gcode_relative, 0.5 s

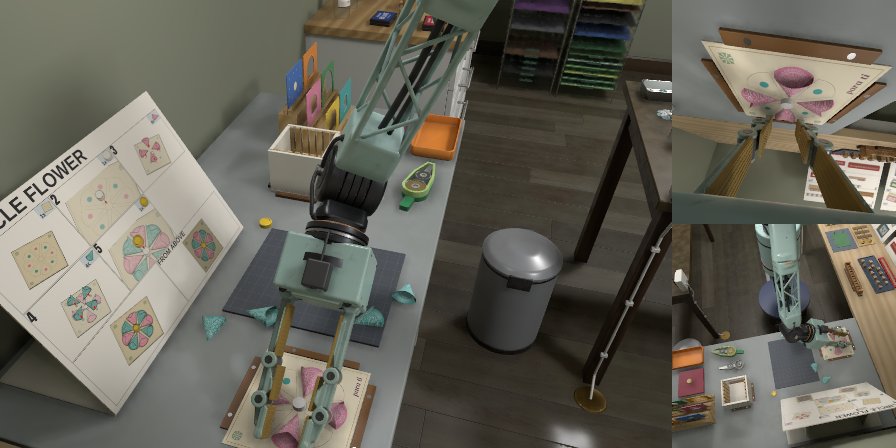R 821 201 31, 1 82 -58, -100 2 0, 46. Camera 656 559 666, 22 -75 -62, -96 -28 1

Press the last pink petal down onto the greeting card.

G91 G1 X-13.5 Y-7.0 Z15.4
